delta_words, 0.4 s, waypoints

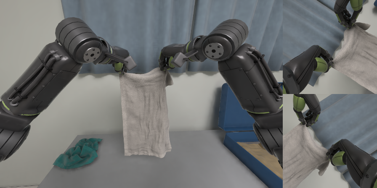R 99 36 444, -7 70 71, -52 -63 57, 0, tips 17 51 119, 22 57 125, 4 55 124, -13 52 122, -28 54 109. L -79 47 433, -7 72 69, -42 61 -67, 0, tips 17 -44 122, 21 -60 126, 4 -57 125, -12 -53 122, -28 -55 110. Base. Head -5 18. Camera 1380, 0 31 95, 100 0 0

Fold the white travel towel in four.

R right 0t502513493i498486494m501495497r500500500l500500500 L right 0t502480490i499516494m501505498r500500500l500500500 B500500500
